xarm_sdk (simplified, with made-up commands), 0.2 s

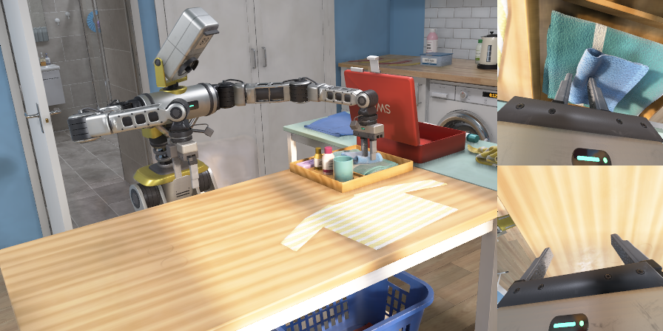R 462 -207 142, 0 0 -100, 100 -8 0, 110. L 549 496 59, 5 -1 -100, -100 8 -5, 30. Base. Camera 1765 -874 650, -78 54 -32, 59 81 -7
right.set_servo_cartesian([461.6, -206.7, 141.6, 179.9, -0.1, 85.5])
right.set_gripper_position(848)
left.set_servo_cartesian([549.1, 495.7, 59.2, -177.1, -0.3, -94.8])
left.set_gripper_position(230)
base.move(0.0, 0.0, 0.0)

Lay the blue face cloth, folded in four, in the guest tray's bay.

right.set_servo_cartesian([461.6, -206.9, 141.7, 179.9, -0.1, 85.5])
left.set_servo_cartesian([545.7, 491.4, 93.2, -177.3, 0.1, -95.8])
left.set_gripper_position(453)
